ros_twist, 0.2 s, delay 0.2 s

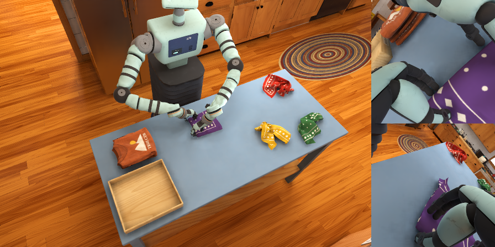R 404 -87 855, 0 11 -99, -2 99 11, 34, tips 13 16 104, 18 62 105, 3 63 106. L 511 -86 856, 0 9 -100, -1 100 9, 34, tips 13 -16 104, 18 -62 105, 3 -63 105. Base. Camera 1184 -519 2098, -50 26 -82, 42 91 3

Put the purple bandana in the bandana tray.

right_twist: {linear: {x: 0.000, y: -0.002, z: -0.002}, angular: {x: 0.00, y: 0.00, z: 0.00}}
right_gripper: {position: 0.029}
right_thumb: {thumb_x: 0.001, thumb_y: 0.027, thumb_z: 0.001}
right_index: {index_x: 0.000, index_y: -0.021, index_z: 0.001}
right_middle: {middle_x: 0.000, middle_y: -0.030, middle_z: -0.005}
left_twist: {linear: {x: 0.000, y: 0.000, z: 0.000}, angular: {x: 0.00, y: 0.00, z: 0.00}}
left_gripper: {position: 0.029}
left_thumb: {thumb_x: 0.000, thumb_y: -0.023, thumb_z: -0.003}
left_index: {index_x: 0.000, index_y: 0.020, index_z: 0.000}
left_middle: {middle_x: 0.000, middle_y: 0.026, middle_z: 0.000}
cmd_vel: {linear: {x: 0.000, y: 0.000}, angular: {z: 0.00}}
